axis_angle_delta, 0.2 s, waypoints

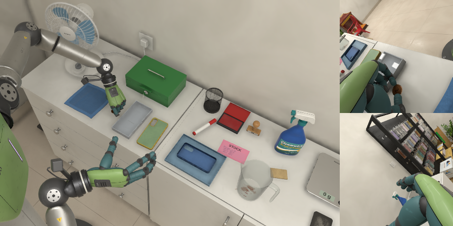R 476 -29 506, 56 83 -6, 83 -55 9, 96, tips 15 -12 123, 21 106 124, 4 106 125, -13 107 122, -28 104 102. L 375 467 25, -1 0 -100, -39 92 1, 10, tips 17 -29 106, 18 -64 108, 7 -45 64, -10 -41 58, -21 -41 53. Camera 506 -490 1270, 8 60 -80, 100 -9 3

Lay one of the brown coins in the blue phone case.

right position: 0.0 0.0 0.0
left position: 3.4 -2.2 2.4; rotation: -0.01 -0.01 1.00 4.8; gripper: 0.6; thumb: 0.0 -0.2 -0.1; index: 0.0 0.3 -0.1; middle: 0.0 0.0 0.0; ring: 0.0 -0.1 -0.1; little: 0.1 0.1 0.0
